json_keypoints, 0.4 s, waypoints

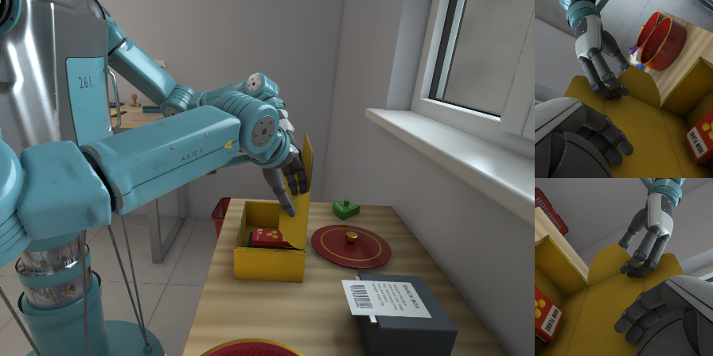R 518 -188 894, 39 7 -92, 38 90 23, 47, tips 15 15 125, 21 76 125, 4 77 126. L 552 -11 895, 34 -21 -92, -2 97 -23, 46, tips 15 -14 125, 21 -76 125, 4 -76 125. Base. Camera 377 -707 1134, 16 92 -35, 99 -15 4
{"right": {"points": [471.3, -196.0, 1004.7, 505.4, -217.8, 886.9, 530.8, -158.1, 902.1], "thumb": [15.2, 14.7, 124.6], "index": [21.2, 76.2, 125.2], "middle": [3.6, 76.5, 125.7]}, "left": {"points": [511.6, 13.8, 1005.2, 551.7, 21.3, 887.5, 553.3, -43.3, 902.7], "thumb": [14.8, -14.5, 124.9], "index": [21.0, -76.1, 125.4], "middle": [3.8, -75.6, 125.3]}, "base": [0.0, 0.0, 0.000]}

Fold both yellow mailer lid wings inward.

{"right": {"points": [473.5, -178.0, 1005.0, 506.9, -196.8, 887.1, 534.2, -143.1, 902.7], "thumb": [17.2, 20.3, 123.6], "middle": [3.7, 76.7, 125.5]}, "left": {"points": [506.2, -4.7, 1006.1, 544.2, -0.4, 888.4, 549.7, -58.7, 903.7], "thumb": [17.4, -20.7, 123.8], "index": [20.7, -76.6, 125.5], "middle": [4.0, -76.4, 125.9]}, "base": [-0.2, 0.4, 0.000]}
